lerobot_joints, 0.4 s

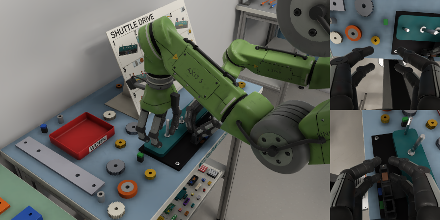R joints -2 -52 68 72 75 -97 35, 356 -10 933, 10 71 -70, 99 -14 0, 13, tips 18 -14 146, 18 14 146, -18 15 146, -18 -16 146. L joints -10 -48 87 72 56 -142 157, 381 145 1011, 0 0 -100, 3 -100 0, 41, tips 18 29 146, 18 -28 146, -18 -28 146, -18 28 146. Torso joints 827. Base. Camera 35 637 1530, 45 -67 -59, -82 -57 2
{"right_j1.pos": -2.3, "right_j2.pos": -51.8, "right_j3.pos": 67.7, "right_j4.pos": 71.7, "right_j5.pos": 75.0, "right_j6.pos": -97.2, "right_j7.pos": 35.1, "right_grip.pos": 10, "right_thumb_x.pos": 18.4, "right_thumb_y.pos": -14.2, "right_thumb_z.pos": 146.2, "right_index_x.pos": 18.4, "right_index_y.pos": 14.4, "right_index_z.pos": 146.0, "right_middle_x.pos": -18.4, "right_middle_y.pos": 15.0, "right_middle_z.pos": 146.1, "right_ring_x.pos": -18.4, "right_ring_y.pos": -15.6, "right_ring_z.pos": 146.3, "left_j1.pos": -9.9, "left_j2.pos": -48.4, "left_j3.pos": 86.6, "left_j4.pos": 71.9, "left_j5.pos": 55.7, "left_j6.pos": -142.5, "left_j7.pos": 157.4, "left_grip.pos": 32, "left_thumb_x.pos": 18.4, "left_thumb_y.pos": 28.6, "left_thumb_z.pos": 146.1, "left_index_x.pos": 18.4, "left_index_y.pos": -28.3, "left_index_z.pos": 145.8, "left_middle_x.pos": -18.4, "left_middle_y.pos": -28.3, "left_middle_z.pos": 145.8, "left_ring_x.pos": -18.4, "left_ring_y.pos": 28.3, "left_ring_z.pos": 145.8, "t1.pos": 827.3, "forward.pos": 0.0, "left.pos": 0.0, "turn_left.pos": 0.0}

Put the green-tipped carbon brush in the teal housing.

{"right_j1.pos": -2.3, "right_j2.pos": -52.3, "right_j3.pos": 68.0, "right_j4.pos": 72.1, "right_j5.pos": 75.1, "right_j6.pos": -97.4, "right_j7.pos": 35.4, "right_grip.pos": 20, "right_thumb_x.pos": 18.4, "right_thumb_y.pos": -21.2, "right_thumb_z.pos": 147.0, "right_index_x.pos": 18.4, "right_index_y.pos": 20.7, "right_index_z.pos": 146.3, "right_middle_x.pos": -18.4, "right_middle_y.pos": 20.9, "right_middle_z.pos": 146.8, "right_ring_x.pos": -18.4, "right_ring_y.pos": -20.7, "right_ring_z.pos": 146.9, "left_j1.pos": -8.7, "left_j2.pos": -35.9, "left_j3.pos": 73.5, "left_j4.pos": 66.2, "left_j5.pos": 46.9, "left_j6.pos": -129.5, "left_j7.pos": 150.7, "left_grip.pos": 23, "left_thumb_x.pos": 18.4, "left_thumb_y.pos": 21.6, "left_thumb_z.pos": 146.6, "left_index_x.pos": 18.4, "left_index_y.pos": -22.3, "left_index_z.pos": 146.3, "left_middle_x.pos": -18.4, "left_middle_y.pos": -22.3, "left_middle_z.pos": 146.3, "left_ring_x.pos": -18.4, "left_ring_y.pos": 22.4, "left_ring_z.pos": 146.3, "t1.pos": 827.4, "forward.pos": 0.0, "left.pos": 0.0, "turn_left.pos": 0.0}
